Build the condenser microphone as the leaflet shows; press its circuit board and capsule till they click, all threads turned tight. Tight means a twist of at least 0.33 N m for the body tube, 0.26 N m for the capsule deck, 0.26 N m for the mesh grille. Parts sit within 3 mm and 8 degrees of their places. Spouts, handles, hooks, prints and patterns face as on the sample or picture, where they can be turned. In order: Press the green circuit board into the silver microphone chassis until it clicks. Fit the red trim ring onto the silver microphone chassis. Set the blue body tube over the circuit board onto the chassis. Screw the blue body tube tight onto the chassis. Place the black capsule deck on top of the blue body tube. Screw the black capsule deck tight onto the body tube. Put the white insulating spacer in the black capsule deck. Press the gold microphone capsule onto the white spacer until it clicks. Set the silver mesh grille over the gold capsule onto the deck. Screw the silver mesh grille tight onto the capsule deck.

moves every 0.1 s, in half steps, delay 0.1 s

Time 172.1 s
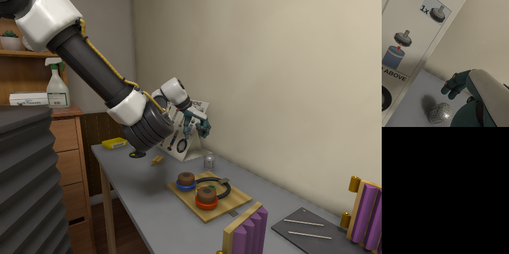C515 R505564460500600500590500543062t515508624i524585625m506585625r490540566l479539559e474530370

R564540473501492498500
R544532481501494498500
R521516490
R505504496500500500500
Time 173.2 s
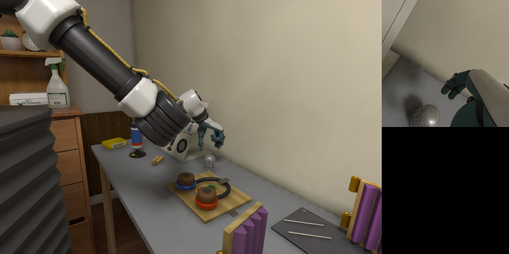C515 R520574454500600500587500549062t515508624i524585625m506585625r490540566l479539559e484524361

hold
hold
R499520497
R499542497
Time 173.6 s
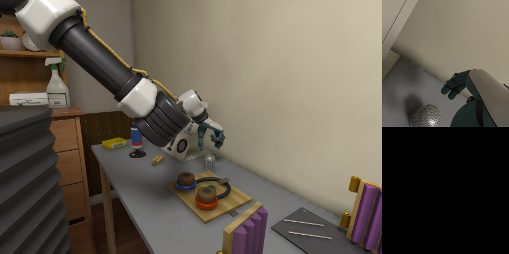C515 R520574454500600500587500549062t515508624i524585625m506585625r490540566l479539559e483524362

R498556496
R498554499
R498544499
R497532501
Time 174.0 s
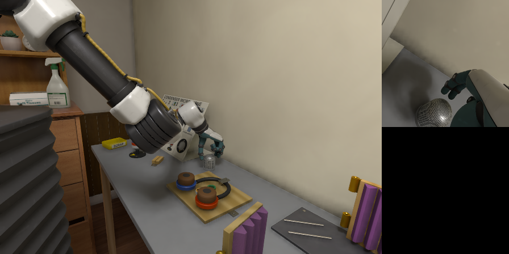C515 R521586454500600500587500549062t515508624i524585625m506585625r490540566l479539559e478528363

R497514501
hold
hold
hold
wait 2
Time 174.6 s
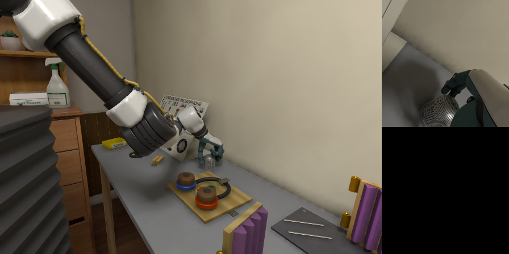C515 R520589454500600500587500549062t515508624i524585625m506585625r490540566l479539559e476530364

R501496498
hold
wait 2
Rt500506500i500494500m500495500
hold
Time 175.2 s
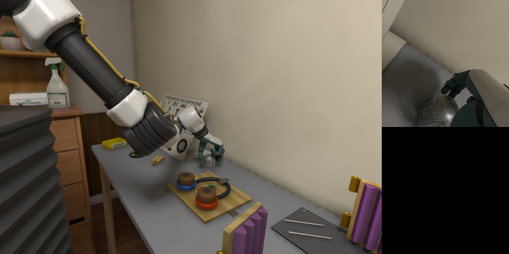C515 R521589454500600500587500549062t515508624i524585625m506585625r490540566l479539559e476530364

Ri500494500m500495500
Rt500504500i500495500m500495500
Rt500504500i500495500m500495500
Rt500504500i500495500m500495500
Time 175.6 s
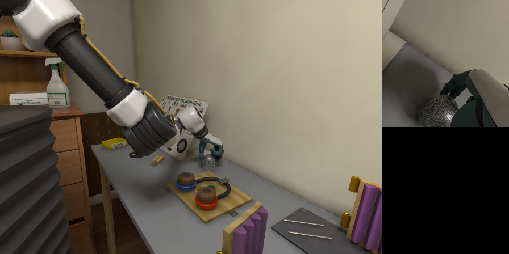C515 R521589454500600500587500549048t515515624i524577625m506578625r490540566l479539559e476530364

Rt500499500i500501500m500495500
Ri500501500m501498500
Rt500506500i499498500
Rt501514499i499494500m500497499r500500497l500500498
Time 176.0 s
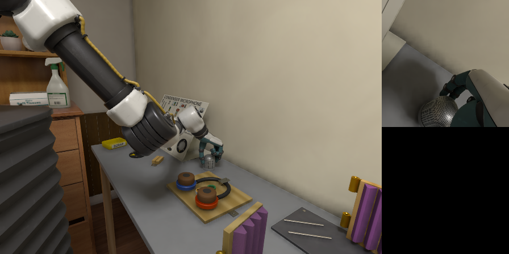C515 R521589454500600500587500549047t515514624i524577625m506574625r490540566l479539559e476530364

Rt501518497i499492499m499494498l501500497
Rm499493498r500500497
R497486501t501516497i499490498m500491497r500500497l501501497
R497466501m500491498r500500497
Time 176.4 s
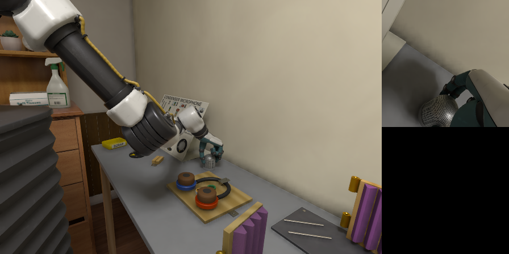C515 R521589454500600500587500549042t516518624i524576625m506575625r490540563l479539557e476530364

R491450503500496500500r500500497l500500498
R473444508500492500500t500516497r500500497l500500498
R452442518500486500500
R432436527500480500500r500501497l500501498
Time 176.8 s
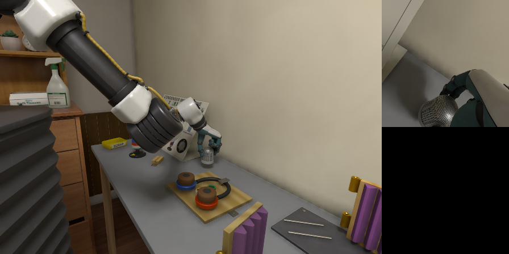C515 R518580455500600500585500552042t515517624i523575625m506574625r490540559l479540554e479528362

R417432534500472500500
R411430536500466500500
R411434536499462502500r499501499l500501499
R415440534499460502500
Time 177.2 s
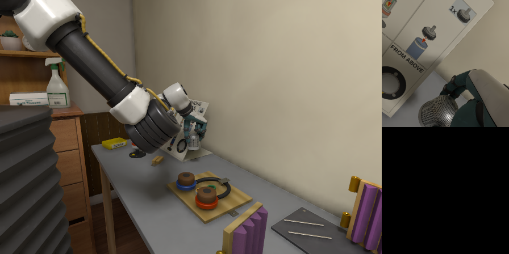C515 R501567462500600500573500568042t515517624i523575625m506574625r491541557l479541552e478529364

R418444532500460500500
R418446532500460500500r500502499
R420448530500460500500
R420450530499460502500
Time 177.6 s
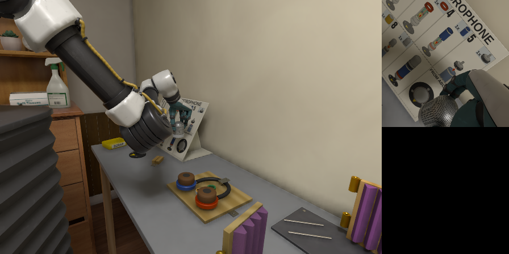C515 R487557468500600500554500584042t515517624i523575625m506574625r490542556l478542551e473531369

R421450532499460502500
R420450533500460500500
R417452534500460500500
R412452535502460501500
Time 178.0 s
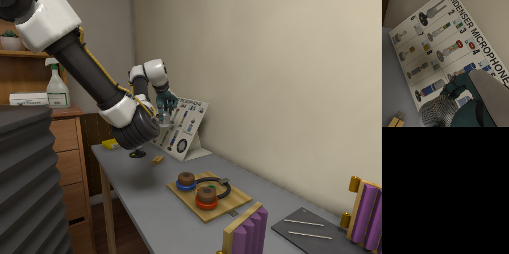C515 R469546475500600500525500597042t515517624i523575625m506574625r490543556l478542551e464534379

R406450536502460501500
R401452537500462500500
R403458536500466500500
R405466538500472500500
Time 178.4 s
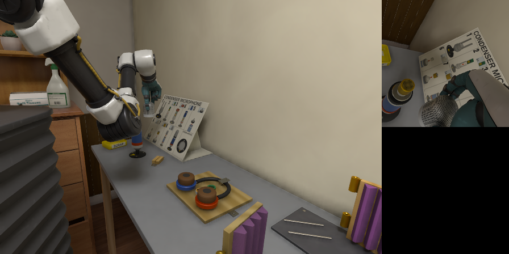C515 R450537483500600500498500600042t515517624i523575625m506574625r490543556l478542551e450534392

R422482530500480500500
R443502520500486500500
R468512508
R487506501
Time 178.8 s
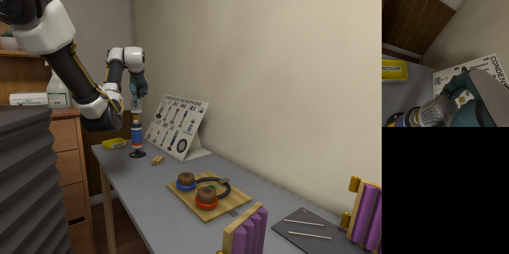C515 R437535489500600500485500599042t515517624i523575625m506574625r490543556l478542551e434532401

hold
hold
hold
hold
R495498497
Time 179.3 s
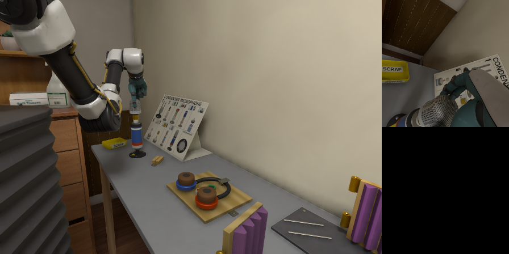C515 R435536489500600500484500599042t515517624i523575625m506574625r490543556l478542551e433532401

hold
hold
hold
R502512497
R502528497
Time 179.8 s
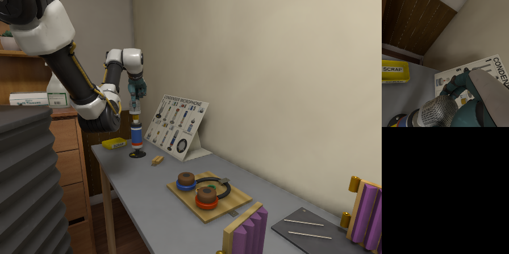C515 R435536489500600500484500599042t515517624i523575625m506574625r490543556l478542551e432532401

R501538496
R499536497
R498530496
R497520498
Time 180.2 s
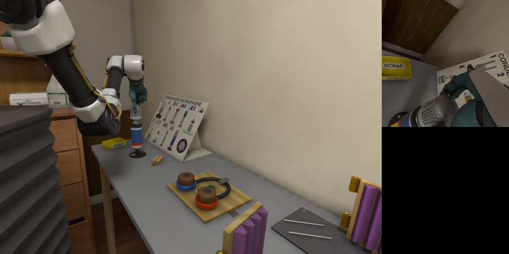C515 R436544489500600500484500599042t515517624i523575625m506574625r490543556l478542551e433535397

R498514499502500501500
R498512499
R499506497
hold
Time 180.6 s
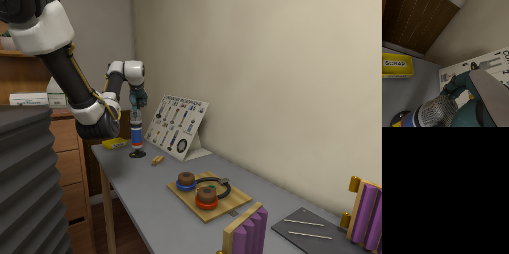C515 R436548489500600500484500599042t515517624i523575625m506574625r490543556l478542551e433536395

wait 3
R499498497
hold
hold
R499498497500502500500
R499498497500508500500
R499498497500522500500
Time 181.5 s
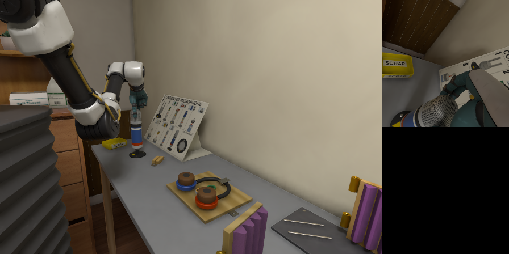C515 R436548489500600500484499599042t515517624i524575625m506574625r490543556l478542551e433536395

R499498497500538500500
R499498497499560497500
R499498497499576497500
R499496497501590498500
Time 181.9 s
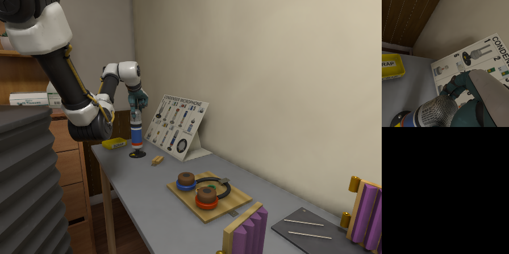C515 R436548489499600500509500600042t515517624i524575625m506574625r490543556l478542551e426537395

R499498497500596500500
R498498496500596500500t501517497i500492499
R498496496499596497500
R498496496499598497500
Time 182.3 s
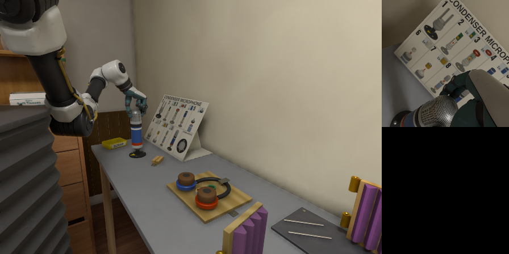C515 R436548489499600500561500579042t515517624i524575625m506574625r490543556l478542551e413534398

R498496499501596498500
R499496497501590498500
R499496497500580500500
R499496497500564500500
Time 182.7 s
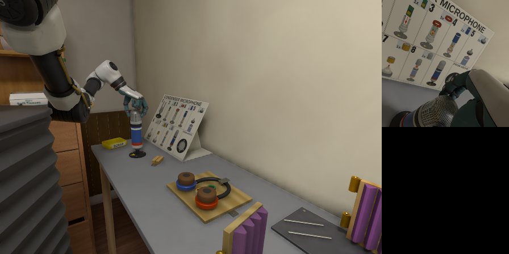C515 R436548488501600500599499517042t515517624i525574625m506574625r490543556l478542551e408525407

R499496497500546500500
R499496497500524500500
hold
hold
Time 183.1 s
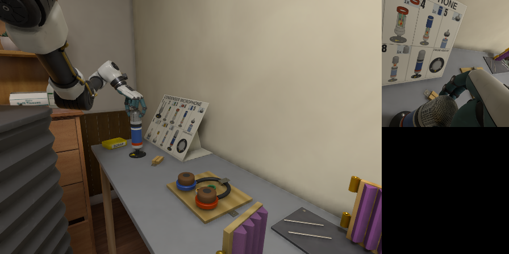C515 R435548488501600499598499482042t515517624i525574625m506574625r490543556l478542551e409517414

R498498499502496501500t502513498i499494499m500494498
R499498502502490501500t500504500i500498500m500498500
R499498502500476500500t500499500i500501500m500501500
R498498499500458500500t500497500i500503500m500503500
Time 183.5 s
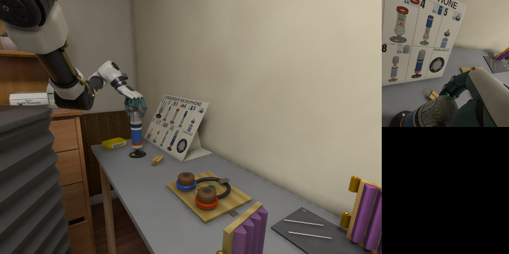C515 R435548488500600500599500484043t515516624i524574625m506574625r490543556l478542551e409518414

R498500499500436500500t500496500i500505500m500505500
R497498498500420500500
R497496498500408500500t500499500i500504500m500504500r500499502l500499501
R498496496500400500500i500502500r500498504
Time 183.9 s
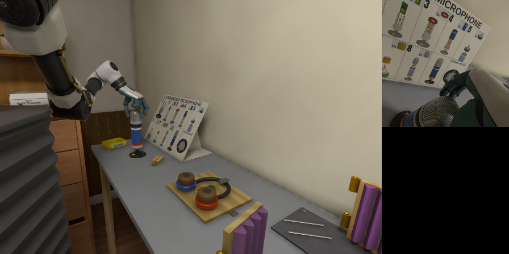C515 R436549489500600499597500524052t515512624i524579625m506578626r490543556l478542551e408526406

R499496497500398500500r500496505l501498505
R499496497500396500500i499500500r500498506l501499504
R498496499500396500500r500500504
R498498499500396500500r500501503l500500502
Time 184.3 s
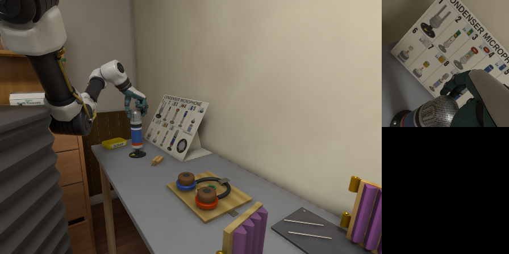C515 R436549489500600499558500581053t515512624i524581625m506581625r490540561l479540555e414534397

R497498498502396501500r500500502
R498498496499396502500r500500502l500500502
R498496496499404502500r500500502l500500502
R499494497499416502500
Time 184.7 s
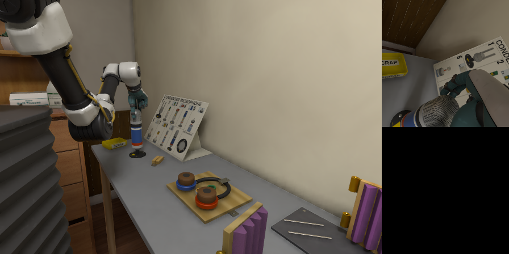C515 R435549489501600500489500599053t515512624i524581625m506581625r490540565l478540557e431536395

R498496499499434502500
R498496499499452502500l501500501
R498496499500474500500
R498498496
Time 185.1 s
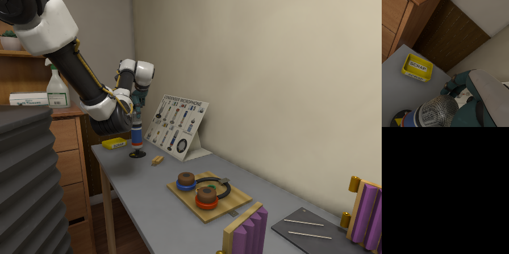C515 R435549489500600500446500584053t515512624i524581625m506581625r490540566l478540559e442532398

hold
hold
hold
R499496497499504502500t500505500i500495500m500495500
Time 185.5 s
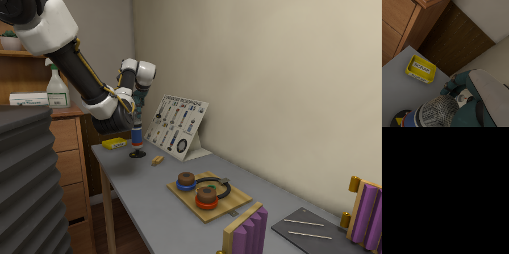C515 R435549489501600500440500580053t515512624i524581625m506581625r490540566l479540559e443532398

R498496499500510500500
R498496499500524500500t500505500i500495500m500495500
R497498498500540500500t500504500i501500500m500495500
R498498496500562500500t501502500i500499500m500498500
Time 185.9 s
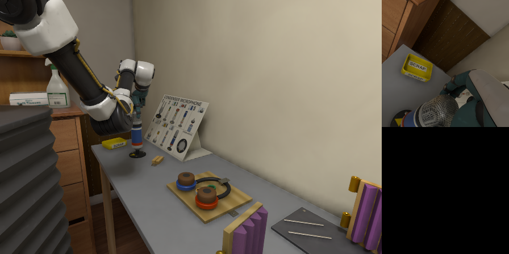C515 R436549489500600500447500585046t515516624i524577625m506577626r490540566l479540559e442532398

R498496496501582498500t501508499i499496499m500496499r500500498l500500499
R497496498501594498500t502514498i499492499m500494498r500500497l500500497
R497496498501600498500t502515497i499491498m500492497
R497496498500604500500t502516498i499490499m500491498r500500497l501500497
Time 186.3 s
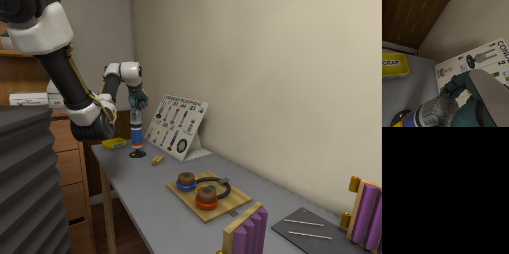C515 R436549489500600500505500600043t514518624i524576625m506575625r490540564l479540558e430537395

R498496499499604497500t502516497r500500497
R498496499499604497500l500500498
R497496498499604497500r500500497l500500498
R498496499501604498500
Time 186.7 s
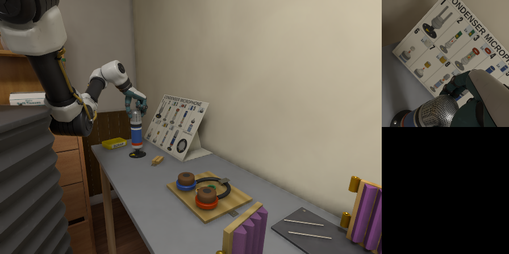C515 R436549488500600500563500577042t514518624i524575625m506574626r490540561l479540555e414534397

R497496501500604500500r500501497l500501498
R497496501500596500500
R498494499498586499500
R498494499498568499500t505517497r499501498l500501498
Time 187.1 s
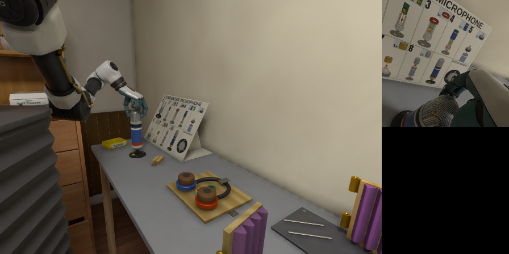C515 R435549488500600500599500511042t513517624i524575626m506574626r490541558l479541553e408525407

R498494499498548499500
R498494499500526500500
Rr500502499
hold
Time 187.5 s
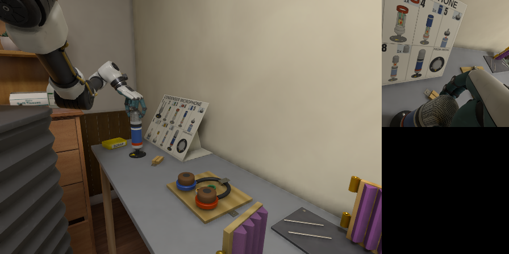C515 R435549488500600500598500482042t514518624i524575626m506574626r490542556l478542551e408517414

R500494500
hold
R500494500500498500500t502509499i500496499m500496499
R500496500500494500500t500501500i500500501m500500501
R500496500500484500500t500498500i500502500m500502500
R500496500500468500500t500496500i500504500m500504500
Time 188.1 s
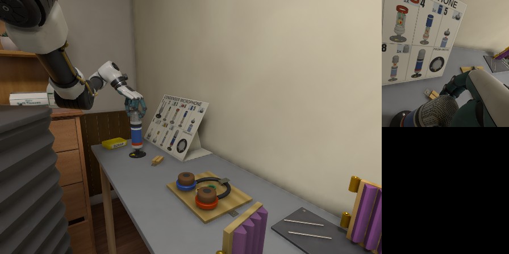C515 R435549488500600500599500483044t514517624i524576626m506575626r490543556l478542551e409518414

R498496499500446500500t500495500i500506499m500507499r500498502l500499501
R498496496500426500500t501496500i500504500r500499503l501497503
R498498496500412500500t501499500m500503500r500498506l501498505
R498498496500402500500r500499504
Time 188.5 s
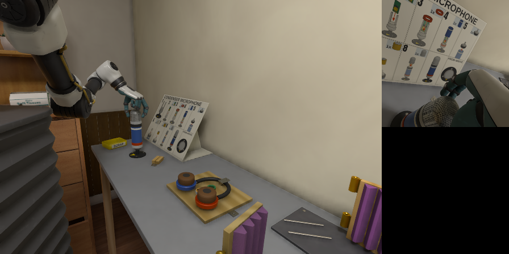C515 R436549489500600500600500510053t514512624i524580625m506580626r490542557l478541551e408525408

R499496497500398500500t500501500m500499500r500497504
R499496497500396500500t500501500r500498503l500501503
R498498499500396500500r500499503l500500504
R498498499500396500500l500500502
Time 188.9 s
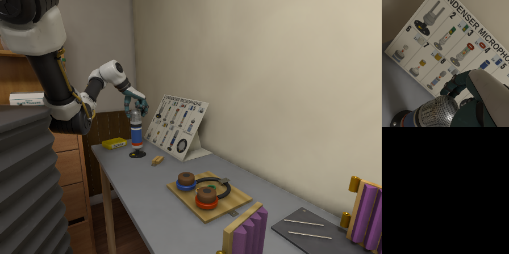C515 R436549488500600500564500577054t515512624i524581626m506581626r490539563l479539556e413534398

R498496499500396500500r500501501l500500501
R497496498500396500500r500501501l500500501
R498496496499400502500r500501501
R498496496499408502500
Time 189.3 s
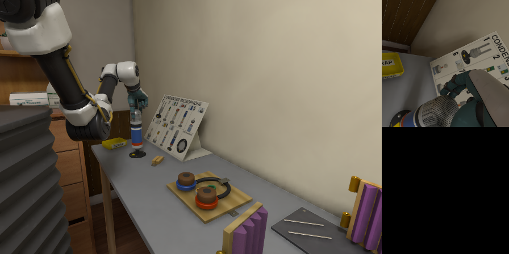C515 R436549489501600500505500600054t515512624i524581626m506581626r490540565l478539559e429537395

R499496497499424502500r500500501
R498498499499444502500
R498496499499464502500
hold
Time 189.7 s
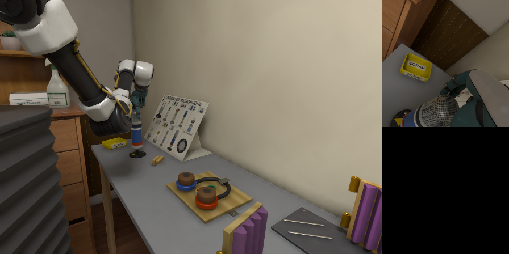C515 R436549489501600500445500583054t515513624i524581626m506581626r490540566l478539560e442532398

R499496497500496500500
hold
hold
R498498496500504500500t500505500i500495500m500495500
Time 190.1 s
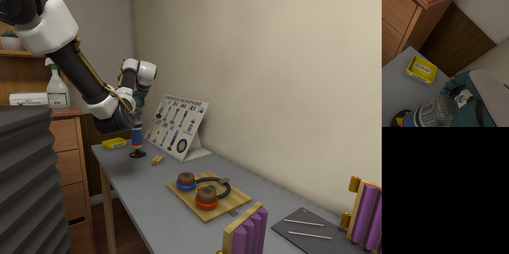C515 R435549489500600500439500579054t515513624i524581626m506581626r490540566l478539560e444531399

R498498496500510500500
R497498498500524500500t500505500i500494500m500495500
R498496499500540500500t500504500i500499500m500494500
R497496498500562500500t500502500i500498500m500498500
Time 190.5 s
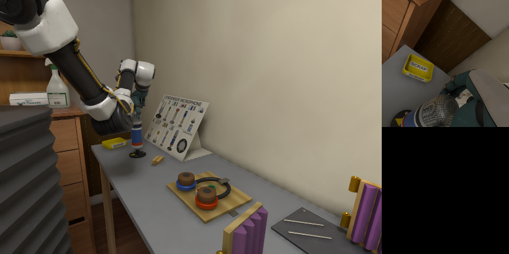C515 R436549489500600500445500584046t515516624i524577626m506577626r490540566l478539560e442532398

R498496496500582500500t501508499i499495499m500497499r500500498l501500498
R498498496501594498500t502514498i499492499m500494498r500500497
R497498498501602498500t502516497i499491498m500492497l501500497
R497496498499604497500t502517497i499490498m500491497r500500497
